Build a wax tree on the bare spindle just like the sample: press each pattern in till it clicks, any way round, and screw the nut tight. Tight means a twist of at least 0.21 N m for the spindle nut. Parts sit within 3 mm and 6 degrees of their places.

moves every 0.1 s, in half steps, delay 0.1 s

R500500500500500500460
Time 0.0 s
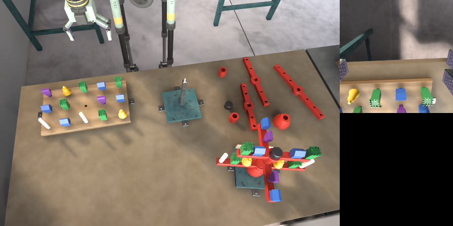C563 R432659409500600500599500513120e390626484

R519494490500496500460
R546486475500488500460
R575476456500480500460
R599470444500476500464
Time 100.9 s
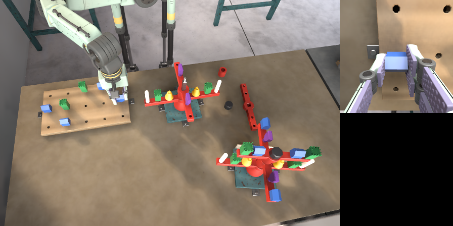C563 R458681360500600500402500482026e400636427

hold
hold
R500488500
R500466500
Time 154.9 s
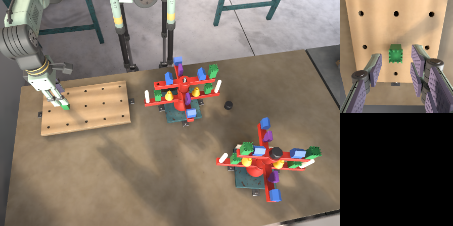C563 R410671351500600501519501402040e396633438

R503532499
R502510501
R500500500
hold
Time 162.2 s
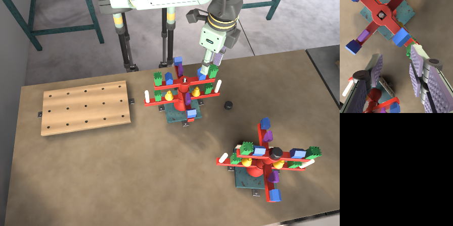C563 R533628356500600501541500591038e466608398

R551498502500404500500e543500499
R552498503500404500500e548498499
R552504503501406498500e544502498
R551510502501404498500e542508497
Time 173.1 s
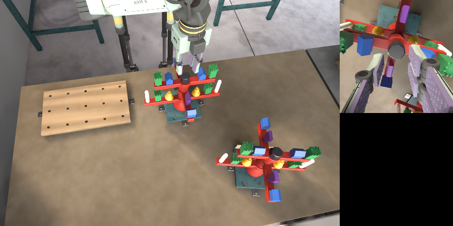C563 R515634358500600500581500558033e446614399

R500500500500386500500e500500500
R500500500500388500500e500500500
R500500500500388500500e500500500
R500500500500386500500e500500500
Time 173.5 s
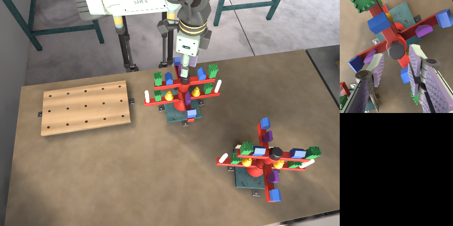C563 R515634358500600500511500599033e446614399

R500500500500384500500e500500500
R500500500500388500500e500500500
R500500500500386500500e500498500
R500500500500386500500e499498502
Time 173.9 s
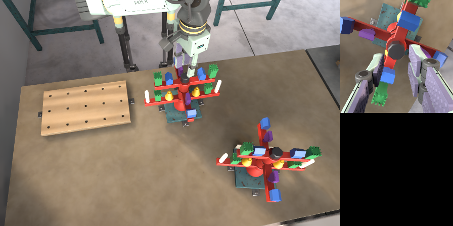C563 R515634358500600500433500574033e446614399

R500500500500384500500e500500500
R500500500500386500500e500500500
R500500500500388500500e500500500
R500504500500390500500e497502501
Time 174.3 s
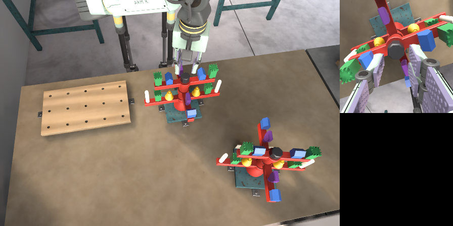C563 R515634358500600500400500498033e446614399

R500520500500414500500
R500536500500440500500e489528489
R500550500500470500500e484530492
R500552500500490500500e483528494
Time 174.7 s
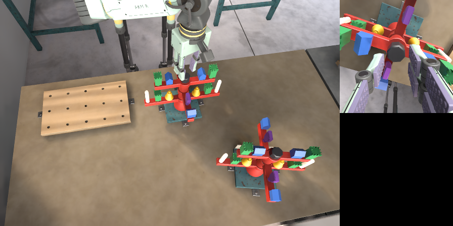C563 R515639358500600500417500444033e444619398

R500534500e488518498
hold
hold
hold
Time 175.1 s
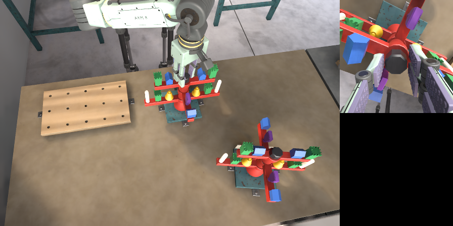C563 R515645358500600500418500443033e443621397

R500500500500500500466
hold
hold
hold
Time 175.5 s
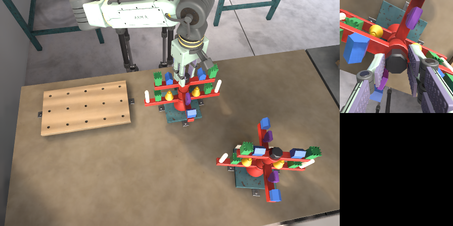C563 R515645358500600500418500443028e443621397

hold
hold
R500500500500506500500
R500500500500536500500
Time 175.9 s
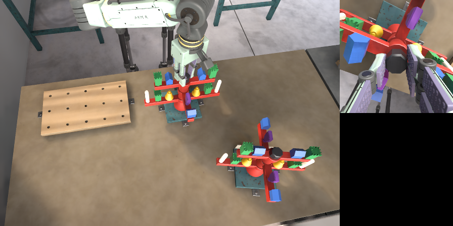C563 R515645358500600500418500443027e443621397

R500498500500568500500e496482509
R500498500500596500500e494472515
R500498500500612500500e495466519
R500498500500620500500
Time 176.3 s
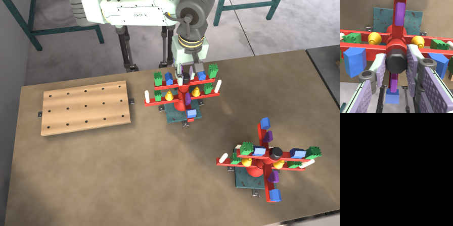C563 R515645358500600500400500495027e442616400

R500498500500620500500e498464523
R500498500500618500500e499478515
R500498500500622500500
R500498500500622500500e500502500
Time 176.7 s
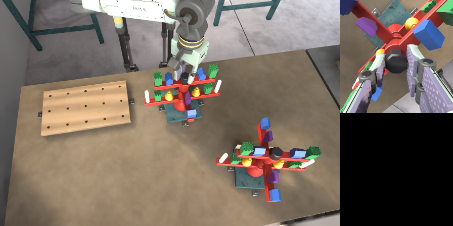C563 R515645358500600500433500574027e442611403

R500498500500622500500e499504497
R500498500500620500500e499504497
R500498500500620500500
R500498500500622500500e501498503
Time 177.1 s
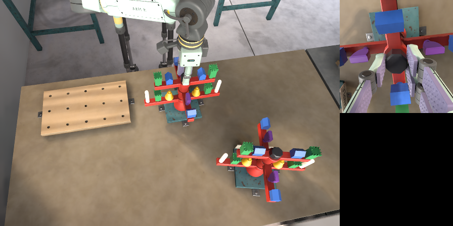C563 R515645358500600500516500599027e442611403

R500498500500622500500e501504498
R500498500500618500500e500500500
R500498500500620500500e499502497
R500498500500622500500
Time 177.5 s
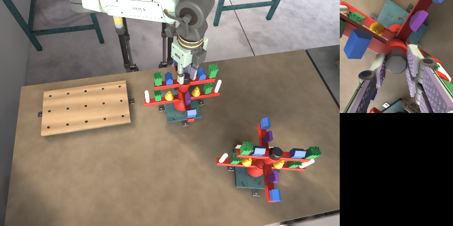C563 R515645358500600500587500550027e441612403

R500500500500622500500e500500500
R500500500500620500500
R500498500500622500500e501502498
R500500500500620500500e501506496
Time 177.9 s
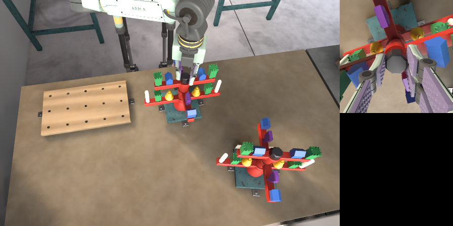C563 R515645358500600500593500462027e441611403

R500500500500618500500e501502498
R500500500500620500500e501504498
R500500500500616500500
R500500500500602500500
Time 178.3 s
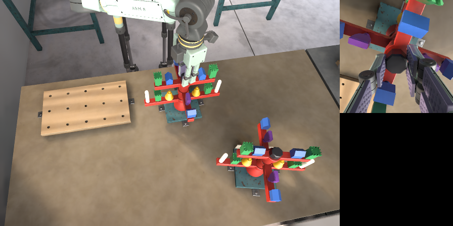C563 R515645358500600500529500404027e442611404

R500500500500576500500
R500500500500542500500
R500498500500514500500
hold
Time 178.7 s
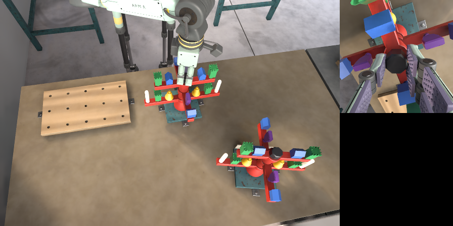C563 R515645358500600500483500402027e442608405

hold
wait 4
R500496500500500500510
R500496500500500500506
hold
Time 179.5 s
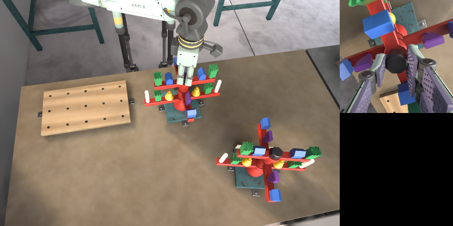C563 R515645358500600500482500402031e442608405

R500502500
R500486500
R500456500
R500442500500486500500
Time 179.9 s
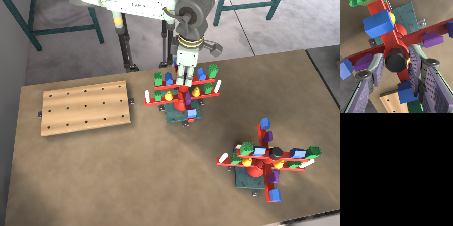C563 R515643358500600500482500402033e443607406

R500452500500462500500
R500472500500434500500
R500488500499406502500e506520483
R498498499499392502500e505524481
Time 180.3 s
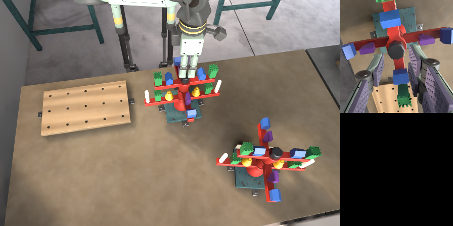C563 R515634358500600500518500402033e445608403

R500500500500386500500
R500502500500386500500e503530480
R500502500500386500500e504514489
R500500500499386502500e503504497
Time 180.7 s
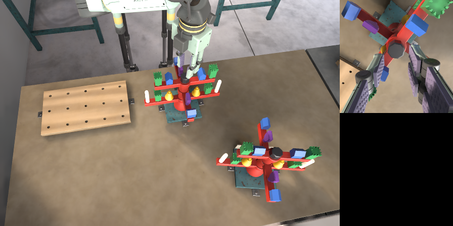C563 R515634358500600500585499448033e446614400

R500500500499386502500e503500499
R500500500500386500500e503498499
R500500500502384501500e499498502
R500500500500384500500e500500500
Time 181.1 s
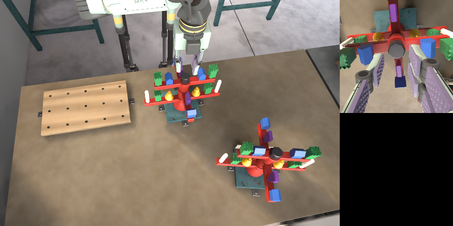C563 R515634358500600500595500530033e446614400

R500500500500386500500e500500500
R500500500500388500500e500500500
R500500500500388500500e500500500
R500500500500388500500e500500500
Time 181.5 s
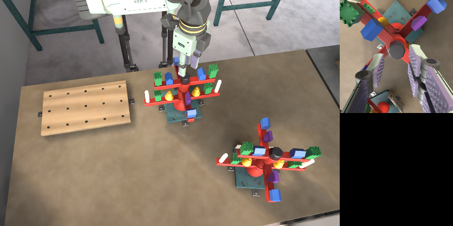C563 R515634358500600500540500592033e446614400

R500500500500386500500e500500500
R500500500500384500500e500498500
R500500500500386500500e500500500
R500500500500384500500e500500500
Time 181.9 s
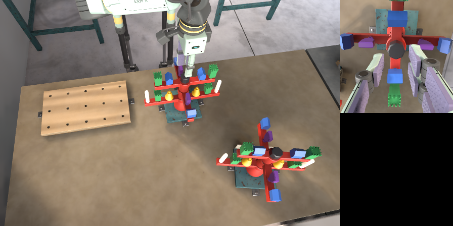C563 R515634358500600500458500591033e446614400

R500500500500386500500e500500500
R500500500500386500500e500500500
R500500500500386500500e500500500
R500500500500388500500e500500500
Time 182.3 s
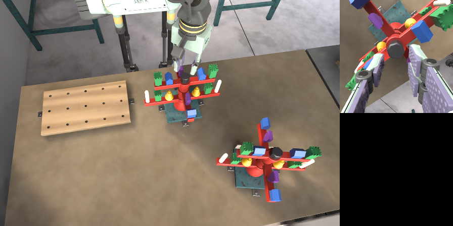C563 R515634358500600500404500528033e446614400

R500500500500386500500e500500500
R502512501500400500500e496508499
R502530501500428500500e490522494
R500546500500458500500e485532490
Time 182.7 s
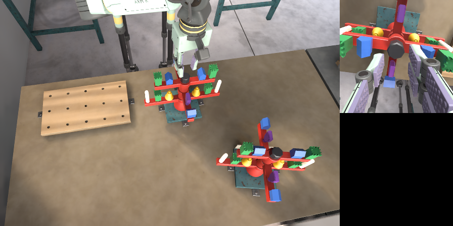C563 R515635358500600500412500453033e445616399

R498552499500484500500e484528492
R498544499
R500522500
hold
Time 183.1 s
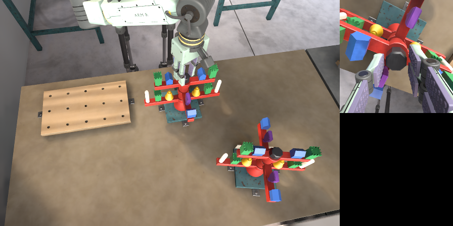C563 R515645358500600500418500443033e443621398

hold
R500498500500500500466
hold
R500500500
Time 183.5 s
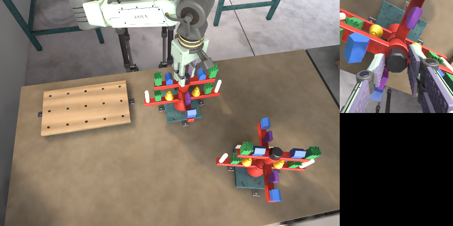C563 R515645358500600500418500443028e443621398

hold
hold
hold
R500500500500506500500
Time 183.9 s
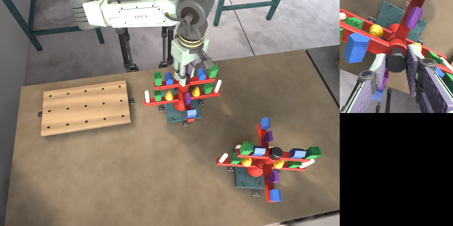C563 R515645358500600500418500443027e443621398

R500500500500534500500
R500500500500568500500e496482511
R500500500500596500500
R500500500500612500500e495468519
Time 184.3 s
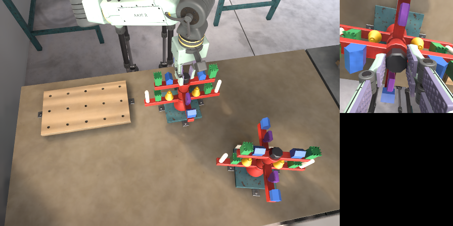C563 R515645358500600500401500484027e442618399

R500500500500620500500e493462523
R500500500500622500500
R500500500500618500500e499486508
R500500500500620500500
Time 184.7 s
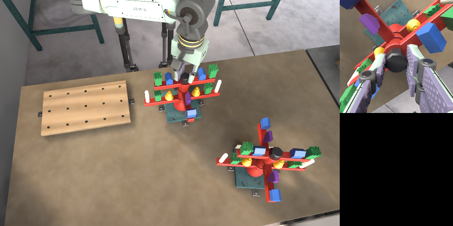C563 R515645358500600500425500566027e442612403

R498500499500622500500e499500502
R498500499500620500500
R500500500500622500500e500502500
R500500500500622500500e500506496
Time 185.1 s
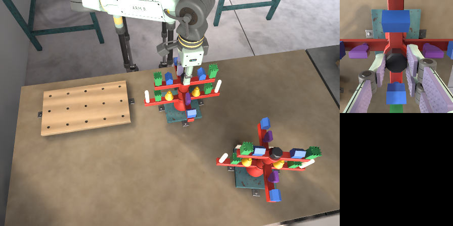C563 R515645358500600500506500600027e442611403

R500500500500618500500
R500500500500622500500e499502497
R500500500500622500500
R500500500500620500500e500502500
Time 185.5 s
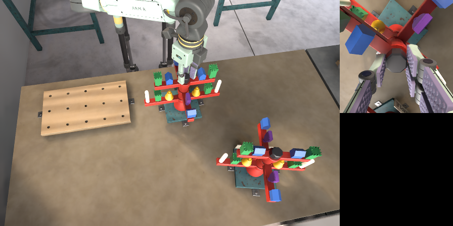C563 R515645358500600500581500559027e441611403

R500500500500622500500
R500500500500620500500e501504498
R500500500500620500500e500506494
R500500500500620500500e501502498
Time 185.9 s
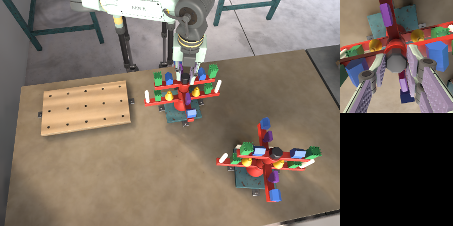C563 R515645358500600500596500473027e441612403

R500500500500620500500e501504498
R500500500500620500500
R500500500500622500500e500498500
R500500500500616500500
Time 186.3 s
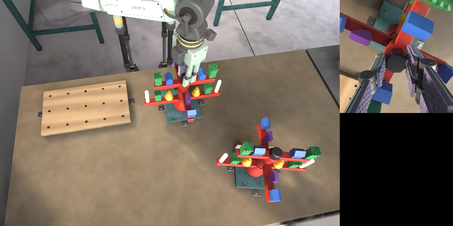C563 R515645358500600500539500408027e441611403

R500500500500600500500
R500500500500580500500
R500500500500544500500
hold
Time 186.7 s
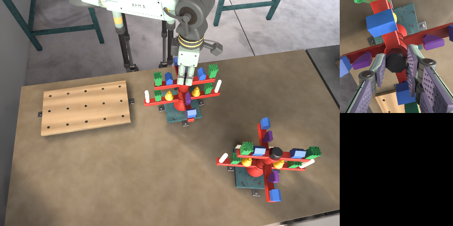C563 R515645358500600500483500401027e442608405

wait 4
R500502500
hold
hold
R500502500500500500510
R500502500500500500506
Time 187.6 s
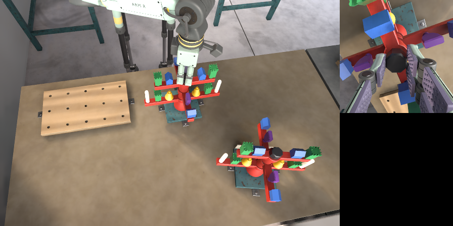C563 R515645358500600500482500402027e442608405

hold
hold
R500484500
R500454500
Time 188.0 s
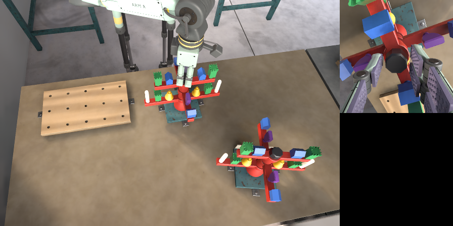C563 R515644358500600500482500402037e442608405

R500442500500486500500
R500452500500460500500
R501472498500432500500e512508490
R501490498502406501500e508520484
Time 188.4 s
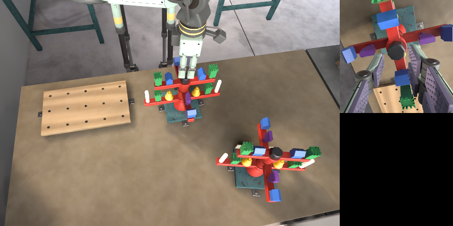C563 R515634358500600500510500401033e445607405

R500498500500392500500e504528478
R500500500500386500500
R500500500499386502500
R500502500499386502500e505518487
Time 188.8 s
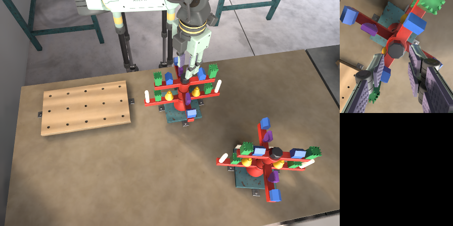C563 R515634358500600500581500441033e446614400

R500502500500386500500e501504498
R499500502500386500500e499500502
R500500500500384500500e500500500
R500500500500386500500e500498500
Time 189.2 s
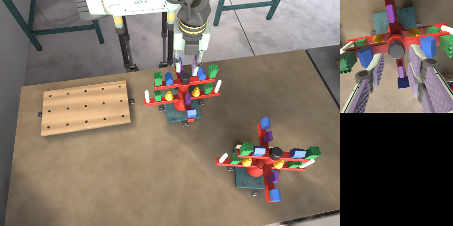C563 R515634358500600500598500521033e446614399

R500500500500384500500e500500500
R500500500500384500500e500500500
R500500500500386500500e500498500
R500500500500384500500e500498500
